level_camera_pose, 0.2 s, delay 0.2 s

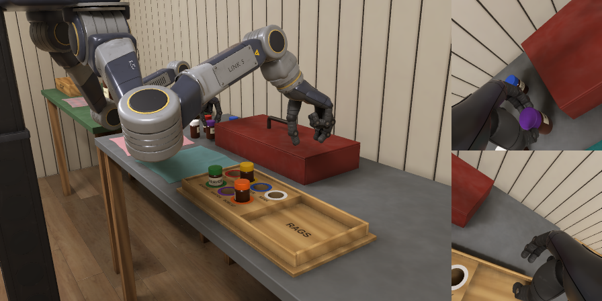R 172 270 887, 0 100 0, 93 0 37, 42, tips 15 18 124, 24 75 125, 6 76 125, -10 40 66, -21 39 60. L -75 399 1555, -1 100 0, -84 -1 -54, 29, tips 15 -25 124, 24 -70 125, 6 -69 125, -10 -40 59, -21 -40 54. Base. Camera 474, -1 32 95, 100 4 0
R543568472500600500593500537042t500500500i500500500m500500500r500500500l500500500 L481600639499600500416499446029t500500500i500500500m500500500r500500500l500500500 B500500500

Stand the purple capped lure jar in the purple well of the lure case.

Rl499500499 L482580631499600500414499448015t502472490i498517495m500514495r500499498l500499498
